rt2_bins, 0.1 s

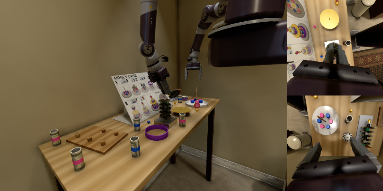R 405 -463 987, -3 24 -97, 99 16 1, 94. L 364 19 977, -14 -42 -90, -95 32 0, 14. Base. Camera 26 567 1097, 65 -73 -21, -76 -65 -7

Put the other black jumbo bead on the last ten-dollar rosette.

0 128 128 128 128 128 128 0 128 128 125 128 128 128 224 128 128 128
